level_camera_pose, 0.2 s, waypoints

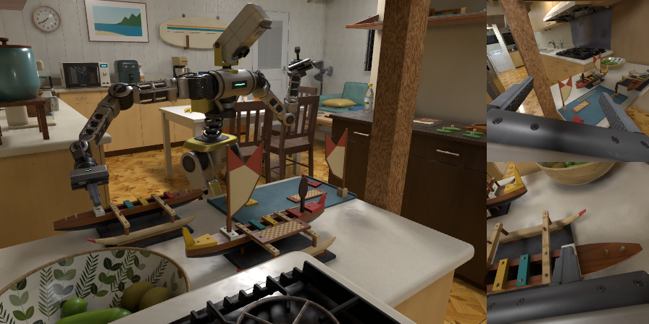R -449 427 988, 45 58 -68, -84 1 -55, 0. L 282 65 1701, 0 7 -100, -92 38 3, 110. Base. Camera 1276, 0 29 96, 100 0 0
R388607497545558432416501445000 L571516675500507400408538503110 B500500500

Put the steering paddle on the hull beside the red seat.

hold
